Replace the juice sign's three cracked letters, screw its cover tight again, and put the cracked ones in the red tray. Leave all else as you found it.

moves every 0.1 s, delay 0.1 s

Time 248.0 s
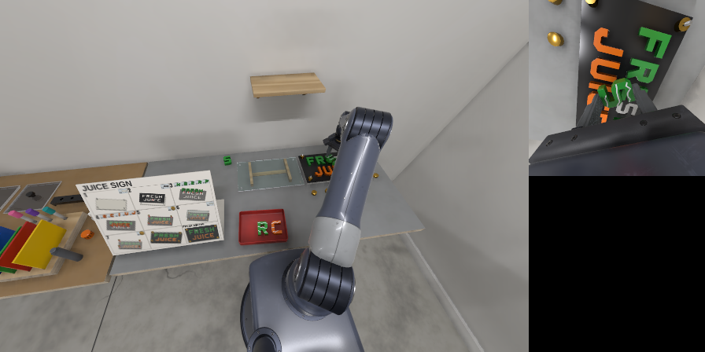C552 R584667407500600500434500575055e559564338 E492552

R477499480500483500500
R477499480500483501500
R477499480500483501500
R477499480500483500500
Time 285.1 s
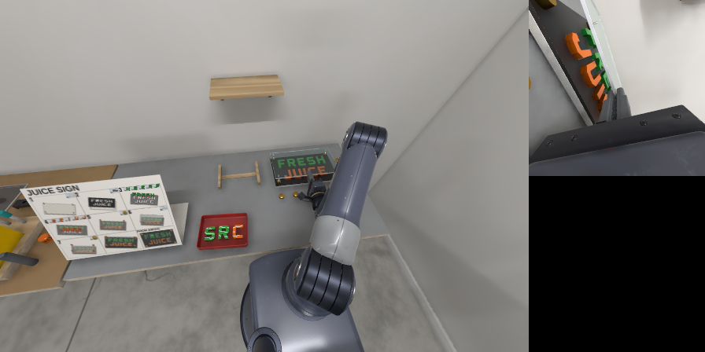C552 R553672385487508599499400507004e568585341 E492552

hold
hold
hold
R501500497
R502501495
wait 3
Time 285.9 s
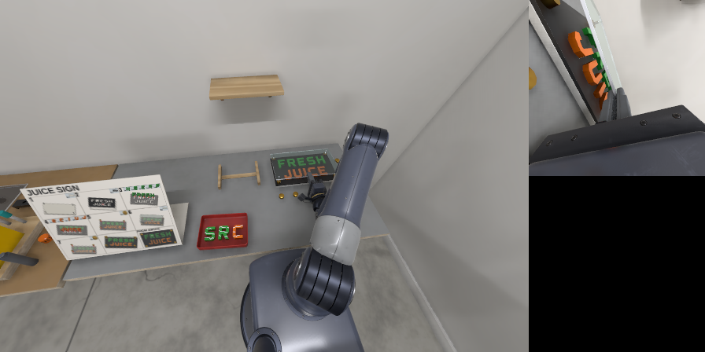C552 R554672384487508599499400507004e569586341 E492552

R500500499501500500500
R500500499500500500500
R500500499
R500499500500500500500
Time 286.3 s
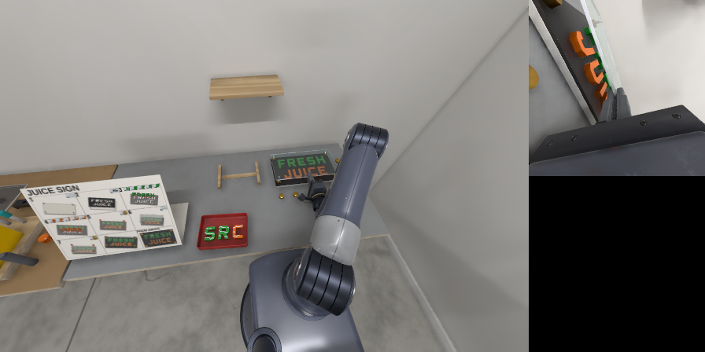C552 R554673384487509599499400509004e569585341 E492552

R500500500
hold
R500500499501500500500
R500500499500500500500
